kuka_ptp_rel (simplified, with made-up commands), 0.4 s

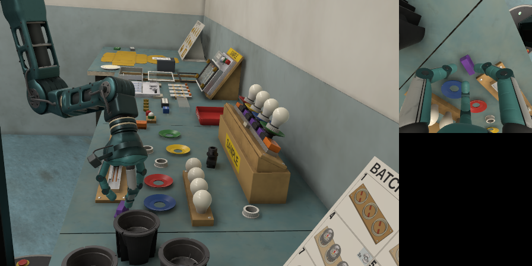R joints 32 12 99 -19 -76 -152, 420 -256 850, 0 0 -100, -48 88 0, 39, tips 0 -28 152, 24 14 152, -24 14 152. Torso joints 711. Base. Camera 598 -1069 1318, -2 94 -34, 100 5 7

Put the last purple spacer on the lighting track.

PTP_REL {A1 -0.27, A2 -0.85, A3 -3.57, A4 -1.06, A5 3.89, A6 2.53}
GRIP(38.9)
